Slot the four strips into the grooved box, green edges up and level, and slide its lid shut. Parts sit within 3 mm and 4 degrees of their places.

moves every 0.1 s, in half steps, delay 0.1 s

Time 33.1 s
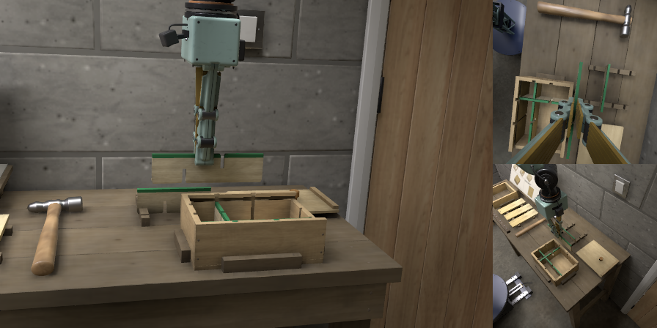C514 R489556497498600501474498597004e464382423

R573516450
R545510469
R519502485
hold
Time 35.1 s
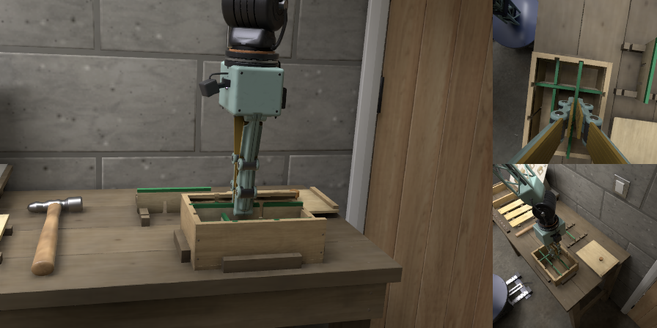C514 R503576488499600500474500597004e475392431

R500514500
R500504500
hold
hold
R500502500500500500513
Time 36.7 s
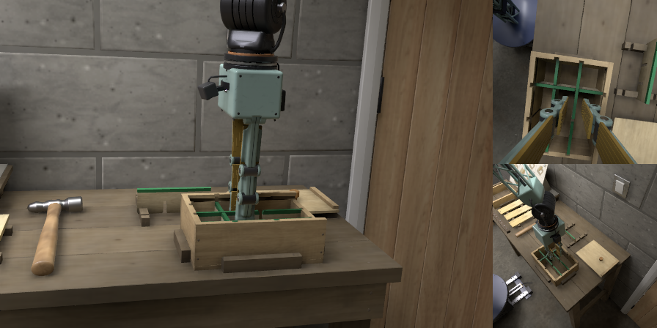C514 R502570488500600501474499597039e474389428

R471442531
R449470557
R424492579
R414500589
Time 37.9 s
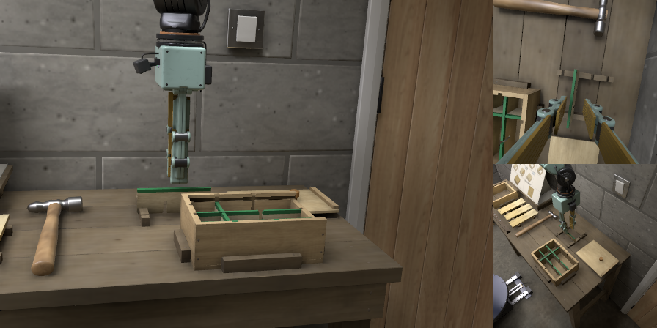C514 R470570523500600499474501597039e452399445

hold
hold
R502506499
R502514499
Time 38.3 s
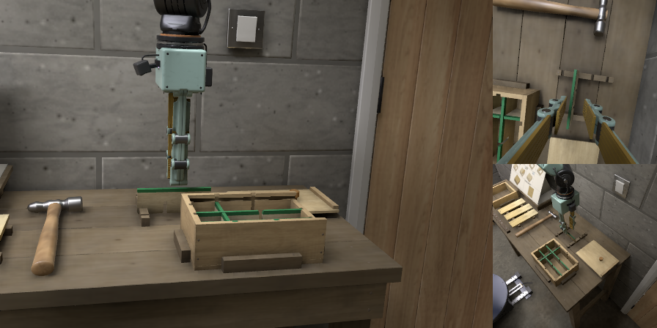C514 R470571523500600500474500597039e452398445

R503530501
R500538500
R500534500
R500520500
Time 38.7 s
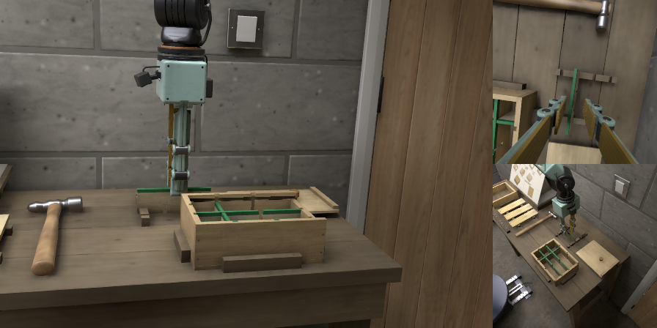C514 R470577523500600500474500597039e453402448

hold
R500502500
hold
hold
R500500500500500500461
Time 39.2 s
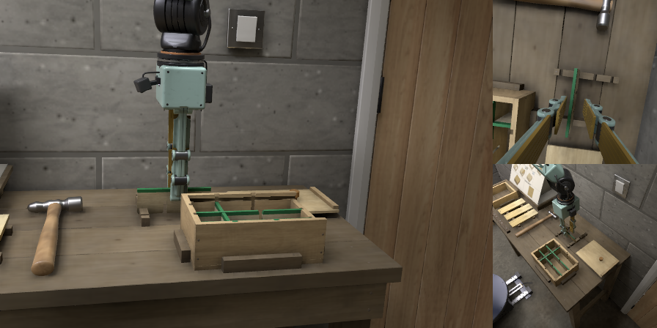C514 R470578523500600500474499597039e453403449

hold
hold
hold
hold
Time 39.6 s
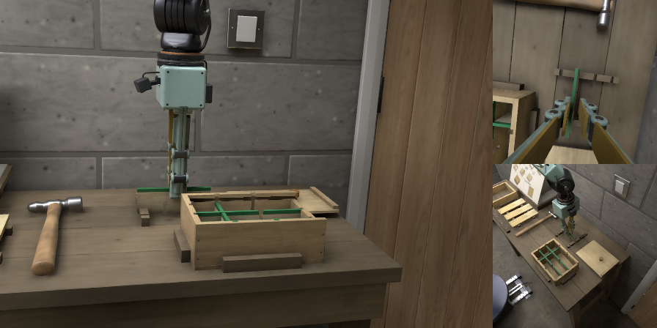C514 R470578523500600500474499597005e453403449

hold
hold
R500490500
R500474500
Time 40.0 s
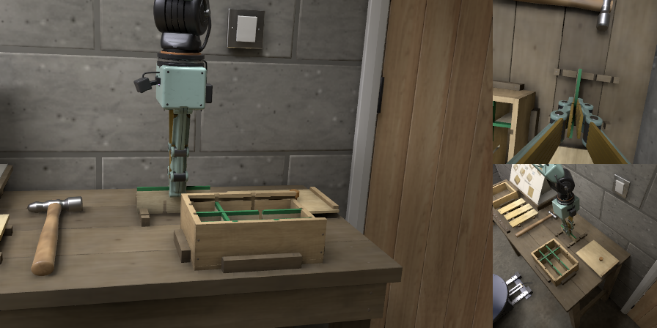C514 R470578523500600500474500597004e453403448

R500442500
R502414499500502500500
R510406490498512501500
R524418478498526501500
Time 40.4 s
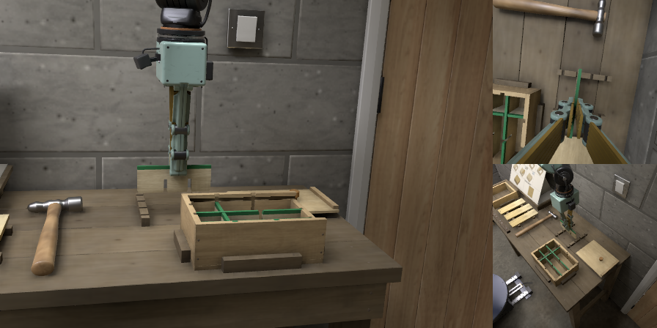C514 R470562522500600501478499598004e451393440

R545450460498546501500
R563478444498564501500
R573498436498574501500
R576500434498578501500
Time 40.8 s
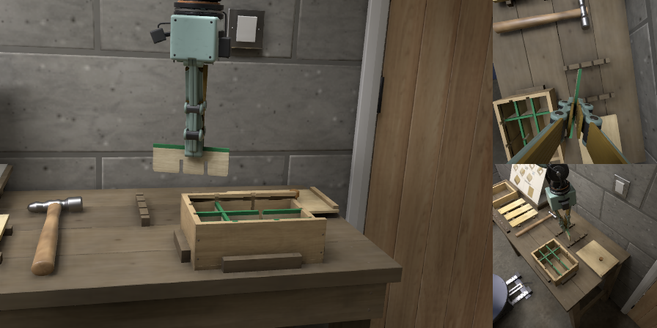C514 R482555511499600502521498598004e458386431

R575498433497578499500
R574500431496578497500
R575502433496576497500
R574504435497576499500
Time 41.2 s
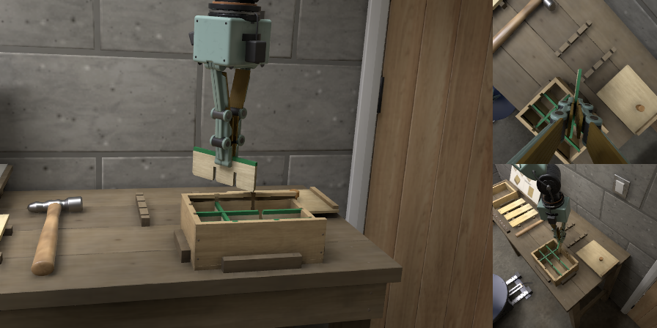C514 R498555497500600502571499570004e467383423

R571512437497574499500
R565518443497568499500
R546514459496548497500
R525506475496526497500
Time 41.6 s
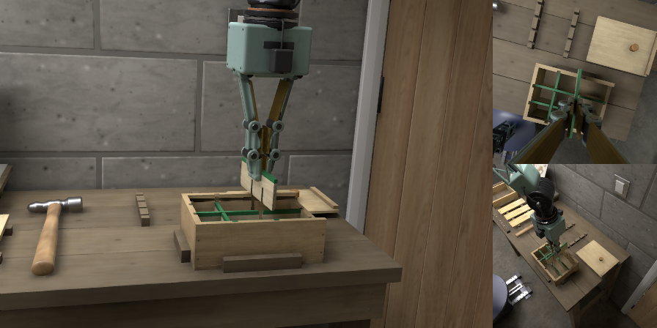C514 R512558486499600502595500530004e476382419

R509500491
hold
hold
R498500501500500500500
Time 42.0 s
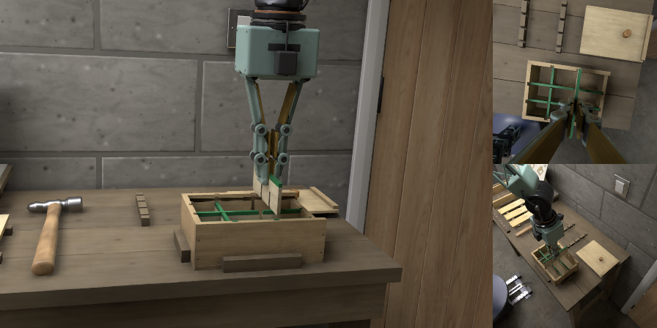C514 R513558484501600500597499526004e476382419

hold
hold
R500502500
R498506501
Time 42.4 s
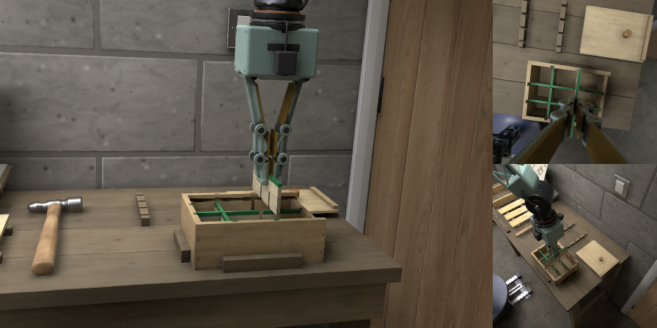C514 R513558484500600500597499526004e476382419

R499510503
R501514502
R500518500
R500522500
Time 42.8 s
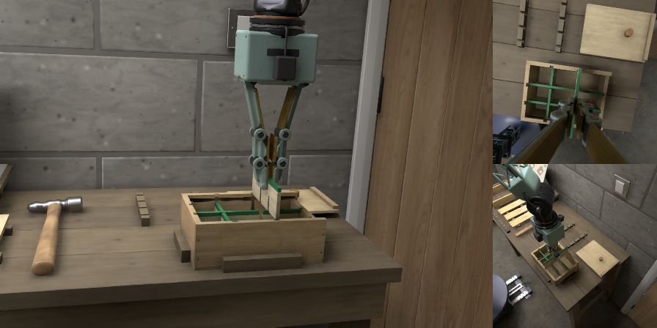C514 R513561485500600500597500526004e477384420

R500528500
R500538500
R500546500
R500548500
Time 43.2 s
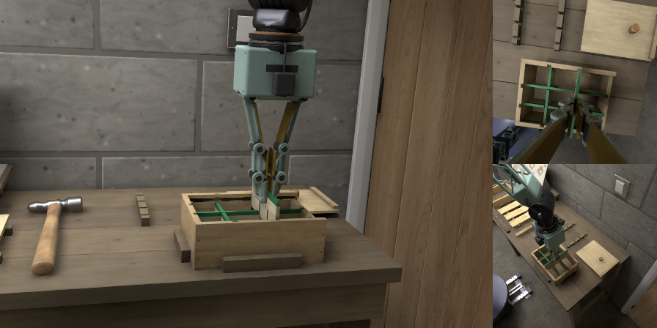C514 R513569485500600500597500526004e479388424

R500544500
R500540500
R500528500
R499516498
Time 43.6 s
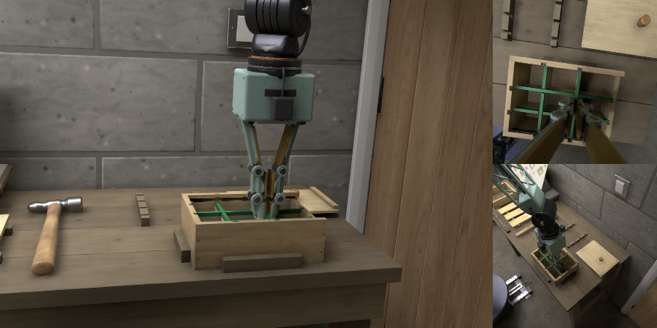C514 R513577485500600500597500526004e482393429

hold
hold
R500502500500500500513
R500500500
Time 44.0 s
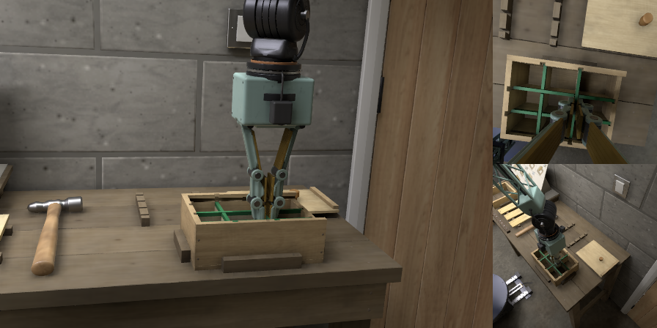C514 R513577485501600500597499526006e481393429

hold
hold
hold
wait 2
R500488500500500500516
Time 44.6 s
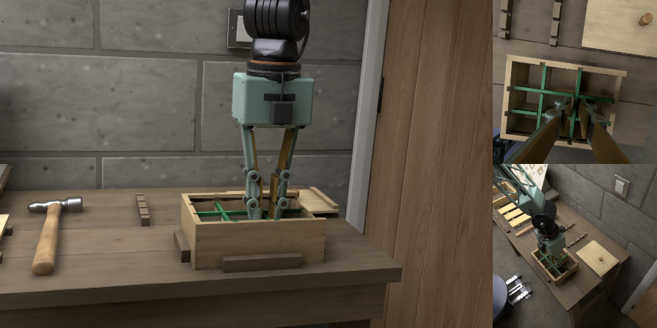C514 R513577485501600500597499526019e481393429

R500474500
R501450502
R503436510
R512442535
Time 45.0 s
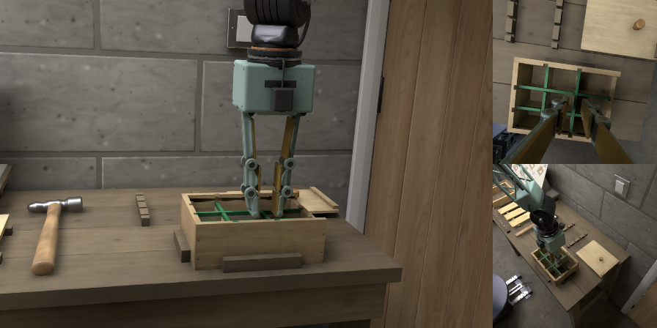C514 R513566486501600501597499526035e479388424

R520468564
R530492595
R533498614
R536502623
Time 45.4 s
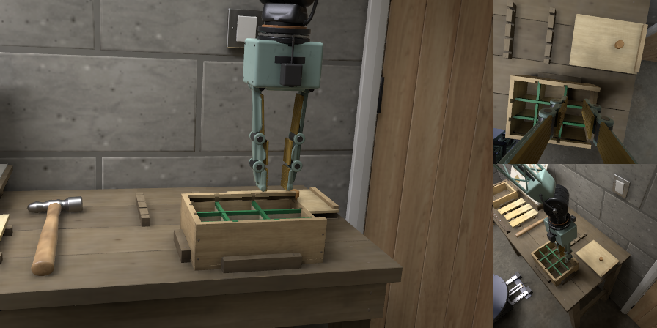C514 R518563503500600499597500526035e480394430

R539504624
R541504623
R539506620
R534510615
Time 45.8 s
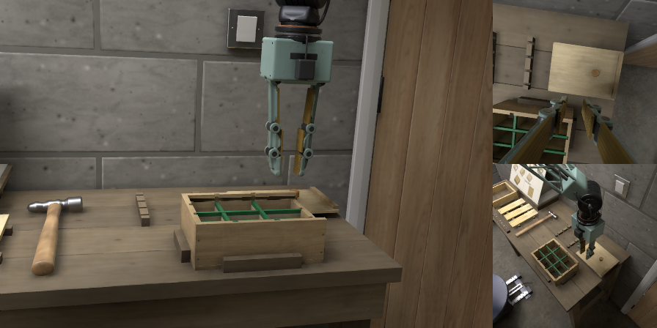C514 R526563528500600498597501526035e484411444

R530520602
R521542568
R513558536
R508550514
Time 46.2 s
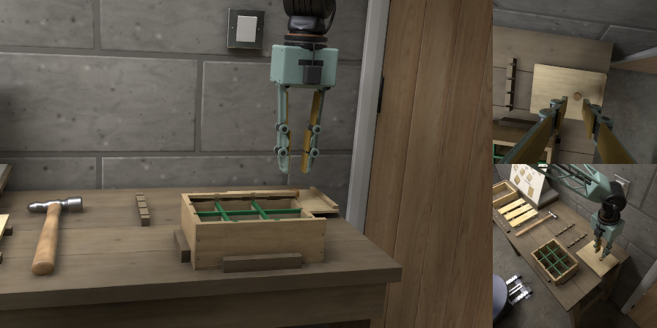C514 R531571544500600498597501526035e486427453

R502532504
R500514500
hold
hold
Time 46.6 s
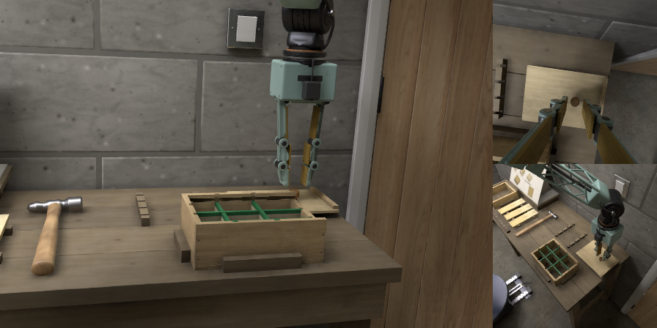C514 R531575544500600500597500526035e487428454

hold
R502506499
R502514499
R502528499
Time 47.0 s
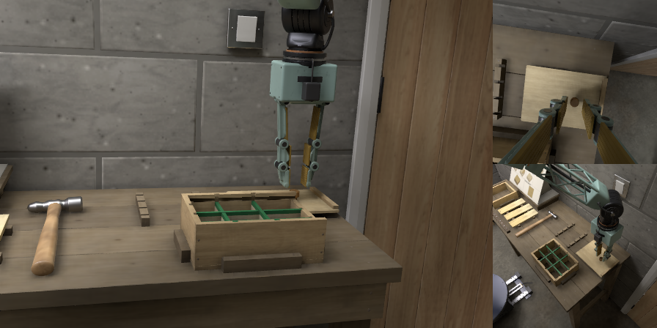C514 R531576544501600500597499526035e487428454

R500538500
R501534502
R501522502
R500508500
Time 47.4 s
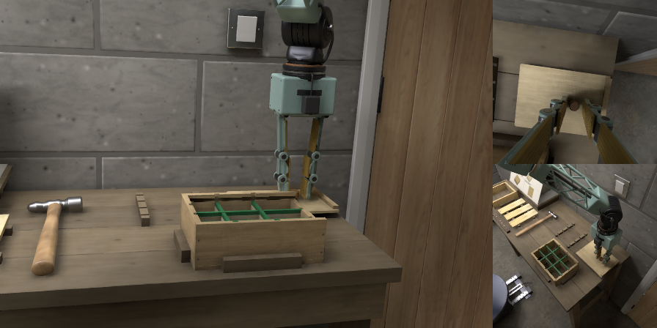C514 R531583544501600500597500526035e488432456

hold
hold
hold
R500500500500500500465
hold
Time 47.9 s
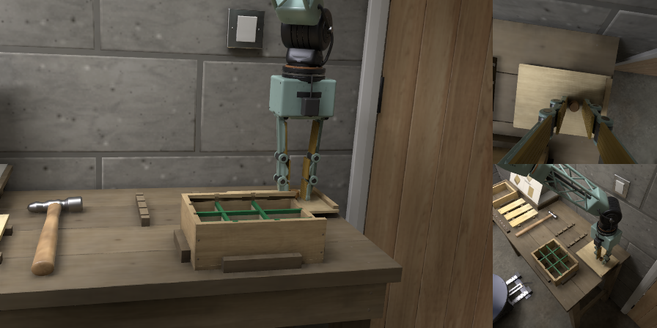C514 R531583544501600500597499526035e488432456

hold
hold
hold
hold
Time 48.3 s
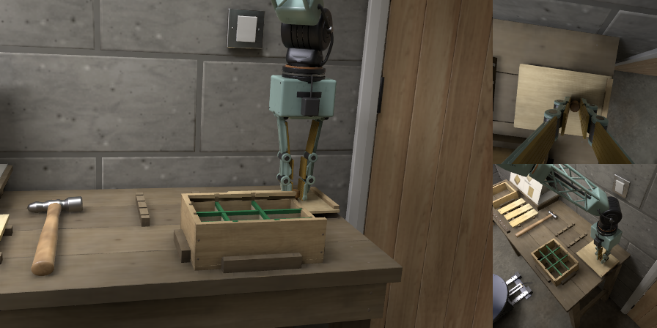C514 R531583544501600500597499526020e488432456

R500498500
R500490500
R500474500
R500442500
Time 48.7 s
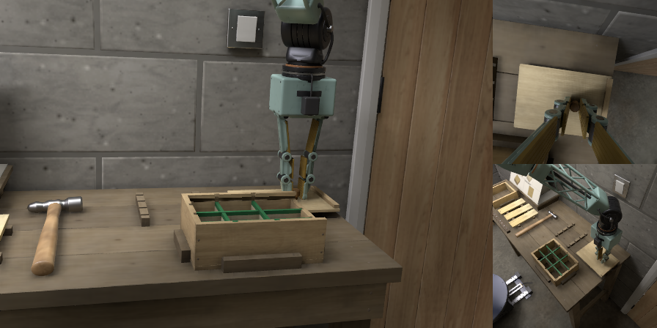C514 R531581544501600501597499526020e488431455

R501414497
R505410493
R514430484
R536462458
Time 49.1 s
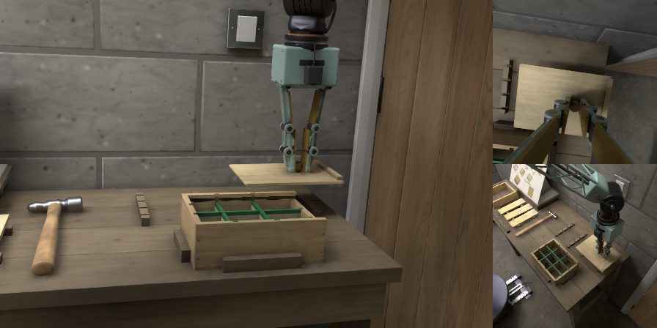C514 R533564543501600501597498526020e486420450

R558486430
R576498412499500503500
R582498402
R582498399
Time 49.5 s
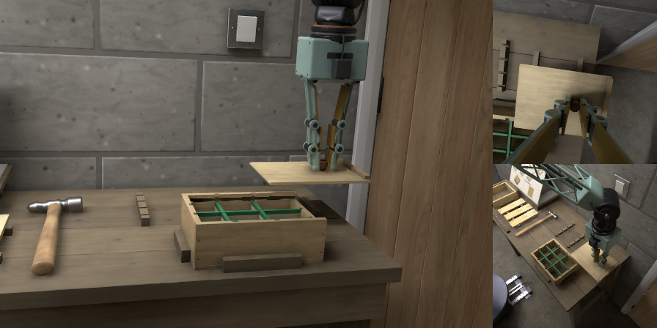C514 R547562525500600501597500526020e495414440

R583498401
R581500405
R574504413
R551518439
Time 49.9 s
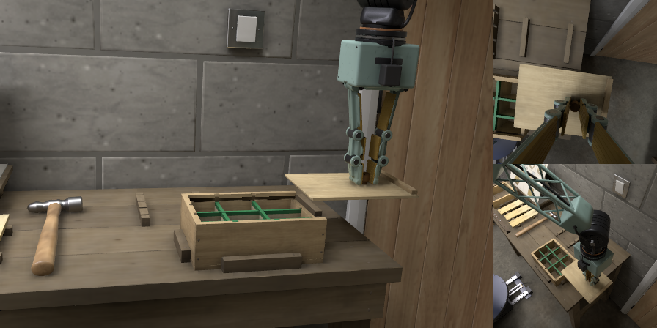C514 R564562505500600502597500526020e505409429

R527532465
R511538487
R504528498
R499514503
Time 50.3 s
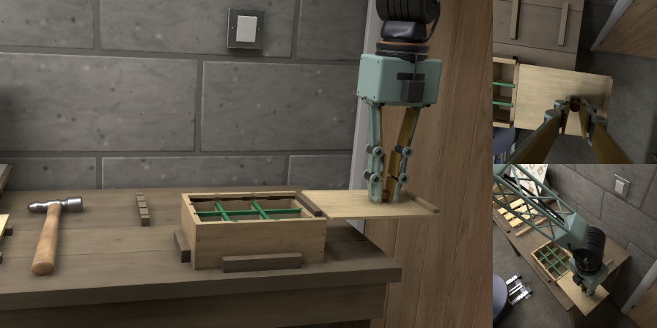C514 R568569501500600500597500526020e509412428

hold
hold
hold
hold
R497500499
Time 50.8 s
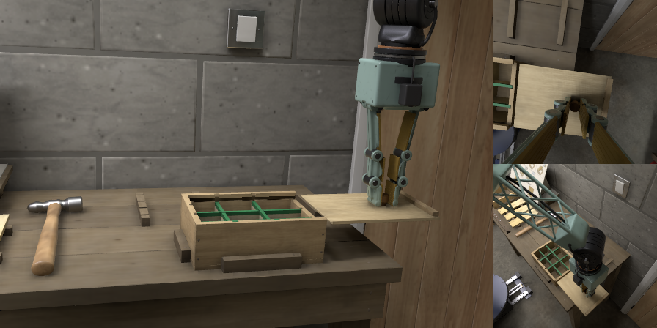C514 R568569501500600500597500526020e509412429

R495500498
R492500498
R490500498
R489500497
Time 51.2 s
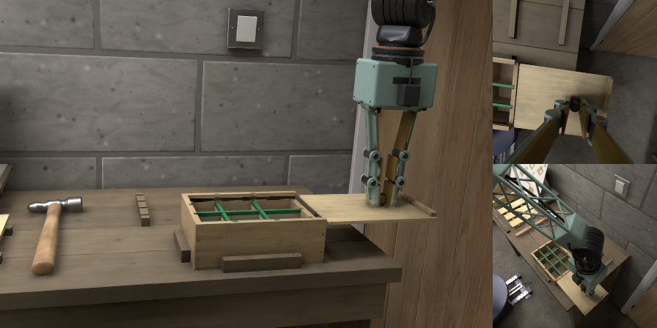C514 R566570500500600500597500526020e508411429

R489500497
R489498497
R492498498
R495498498
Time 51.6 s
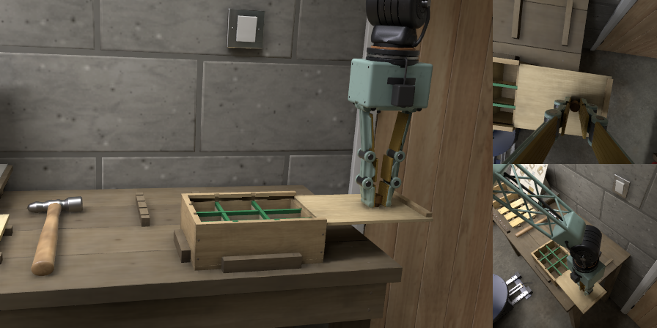C514 R564570500501600500597499526020e507410428

hold
hold
R495500498
R484500495
